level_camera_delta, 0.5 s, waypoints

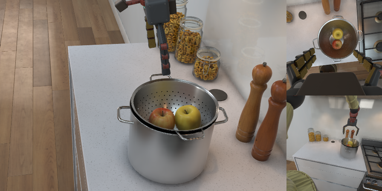R 82 510 887, 19 98 2, 13 0 -99, 132. Camera 833, 4 58 82, 100 -7 0

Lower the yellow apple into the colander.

done
